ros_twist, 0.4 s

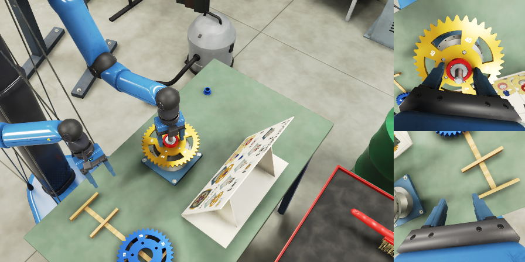R 414 -96 968, 42 -6 -91, -40 -91 -13, 60. L 547 135 1018, 0 0 -100, 63 78 0, 68. Base. Camera 1013 -506 2179, -28 50 -82, 86 51 1

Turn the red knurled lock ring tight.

right_twist: {linear: {x: 0.000, y: 0.000, z: 0.000}, angular: {x: 0.00, y: 0.00, z: 0.00}}
right_gripper: {position: 0.060}
left_twist: {linear: {x: -0.002, y: -0.002, z: 0.001}, angular: {x: 0.01, y: 0.00, z: 2.07}}
left_gripper: {position: 0.068}
cmd_vel: {linear: {x: 0.000, y: 0.000}, angular: {z: 0.000}}
